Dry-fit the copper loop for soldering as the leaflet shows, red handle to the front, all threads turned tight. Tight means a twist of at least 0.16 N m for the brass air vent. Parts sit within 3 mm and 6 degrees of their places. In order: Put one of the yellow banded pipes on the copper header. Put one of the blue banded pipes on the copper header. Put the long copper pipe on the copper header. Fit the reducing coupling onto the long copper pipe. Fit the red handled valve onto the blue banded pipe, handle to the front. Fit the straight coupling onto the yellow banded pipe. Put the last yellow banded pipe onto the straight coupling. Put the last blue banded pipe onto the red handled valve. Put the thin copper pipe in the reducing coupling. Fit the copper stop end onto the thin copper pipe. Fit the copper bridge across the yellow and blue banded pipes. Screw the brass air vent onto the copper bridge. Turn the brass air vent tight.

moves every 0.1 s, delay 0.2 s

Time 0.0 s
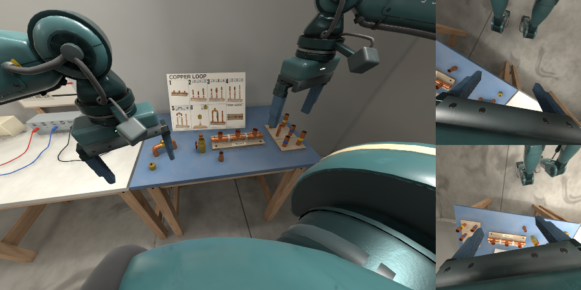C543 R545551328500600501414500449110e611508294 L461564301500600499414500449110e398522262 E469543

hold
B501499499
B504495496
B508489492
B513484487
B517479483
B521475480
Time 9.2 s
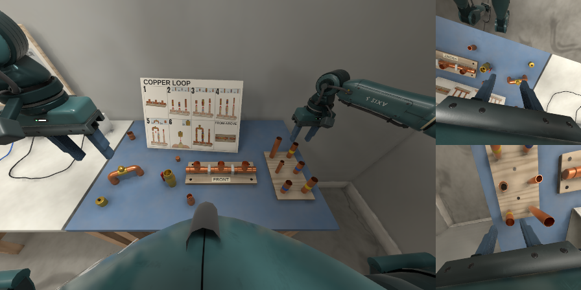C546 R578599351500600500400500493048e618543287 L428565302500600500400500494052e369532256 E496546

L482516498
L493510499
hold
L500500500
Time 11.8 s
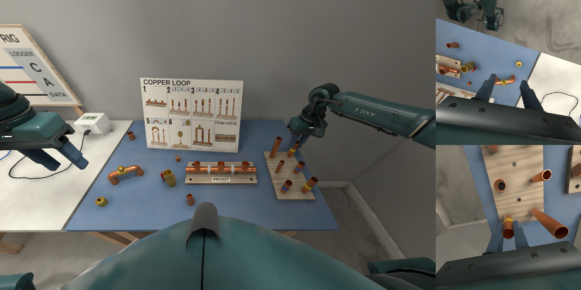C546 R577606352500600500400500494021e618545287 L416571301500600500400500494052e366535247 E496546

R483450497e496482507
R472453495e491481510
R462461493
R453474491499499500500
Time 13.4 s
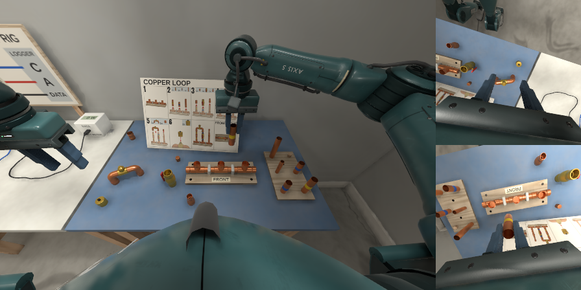C546 R506579338501600500400501494021e575533315 L416571301500600500400500494052e367535247 E496546

R453512491
R468517494
R483519497
R494516499
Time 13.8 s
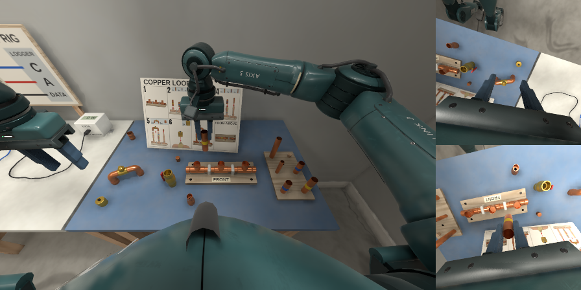C546 R485583334501600500400501494021e558535317 L416571301500600500400500494052e367535247 E496546

R499511500
R500506500
R500504500
R500502500
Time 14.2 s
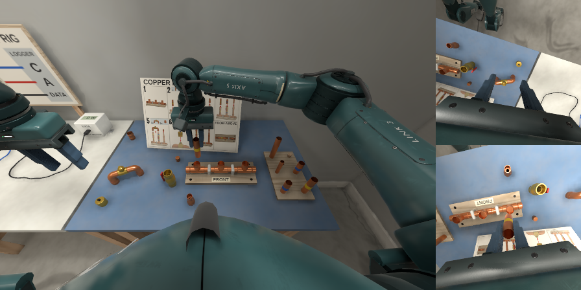C546 R483589334500600500400500494021e557538317 L416571301500600500400500494052e367535247 E496546

hold
hold
R498504497499500500500
R496508494498500500500
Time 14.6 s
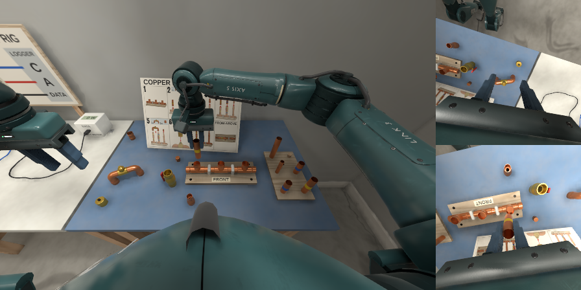C546 R483589334500600501400500493021e557538317 L416571301500600500400500494052e367535247 E496546

R496512494498500500500
R497513496498500500500
R499513498
R500512500
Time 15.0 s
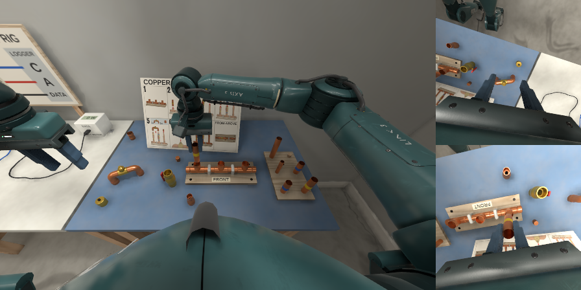C546 R481594332500600497400500493021e556541317 L416571301500600500400500494052e366535247 E496546

R500512500
R500512500
R501511500
R501508500
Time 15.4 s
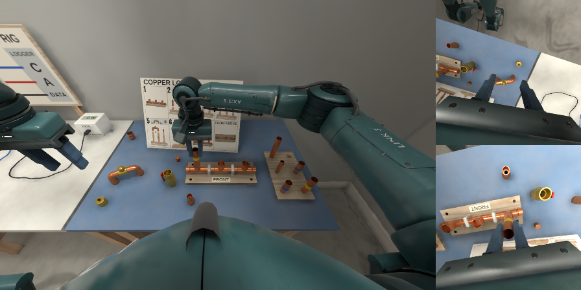C546 R481599332500600497400499493021e556543317 L416571301500600500400500494052e367535247 E496546

R501505500
hold
hold
R500500500500500500500
hold
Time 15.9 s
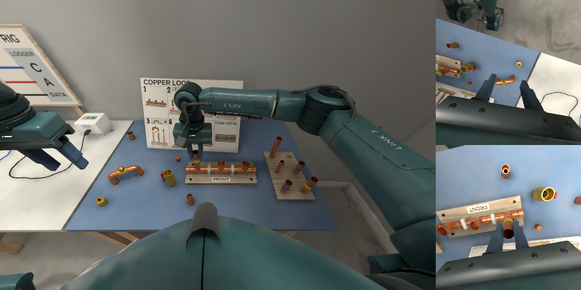C546 R481601332499600497400499493021e556544317 L416571301500600500400500494052e367535247 E496546

hold
hold
R500500500500500500517
hold
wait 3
